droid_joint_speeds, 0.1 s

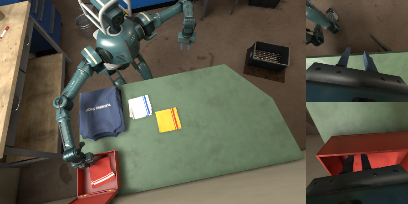R joints 86 68 -86 53 88 -77 4, 509 -621 832, 19 -7 -98, 32 95 -1, 21. L joints 108 84 -85 126 105 -107 0, 316 347 952, 0 1 -100, 72 70 1, 38. Torso joints 273. Base. Camera 819 -268 1843, -34 19 -92, 63 77 -8

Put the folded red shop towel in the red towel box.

[-0.06, 0.01, 0.00, 0.03, 0.02, 0.07, 0.01, 0.84, 0.00, 0.00, 0.00, 0.00, 0.00, 0.00, 0.00, 0.65, 0.000, 0.000, 0.000, 0.00]
